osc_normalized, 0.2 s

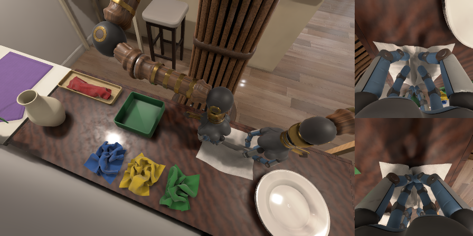R 506 97 47, 0 11 -99, -72 69 8, 3, tips 0 -11 178, 10 -1 178, 2 11 181, -11 -2 181. L 500 281 44, 1 -25 -97, 69 70 -17, 36, tips 0 28 179, 28 0 179, 0 -28 178, -28 0 178. Base. Camera 818 41 745, -44 -15 -88, -36 93 2

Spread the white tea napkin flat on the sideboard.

[0.000, 0.000, 0.000, 0.000, 0.000, 0.000, 1.00, 0.000, 0.000, 0.000, 0.000, 0.000, 0.000, 0.000, 0.000, 0.000, 0.000, 0.000, 0.000, 0.003, -0.005, -0.004, -0.021, 0.000, 0.001, 0.55, 0.000, 0.014, 0.000, 0.013, 0.000, 0.000, 0.000, -0.014, 0.000, -0.017, 0.000, 0.000, 0.000, 0.000, 0.000]
